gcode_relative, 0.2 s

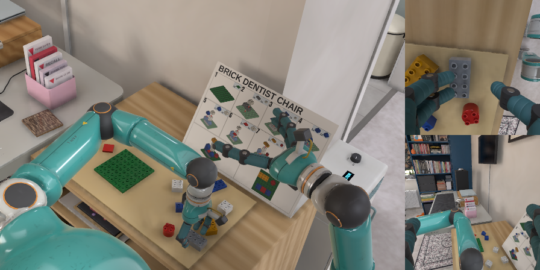R 389 -118 502, 31 95 -7, 95 -31 3, 126, tips 0 -75 146, 12 74 147, -12 74 147. L 416 -9 64, 0 1 -100, -100 4 0, 44, tips 0 31 145, 12 -30 147, -12 -30 147. Base. Camera -302 -397 1140, 65 36 -67, 55 -83 9

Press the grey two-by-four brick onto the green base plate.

T2 G91 G1 X0.0 Y0.0 Z0.0 A0.0 B0.0 C0.0 S44.4
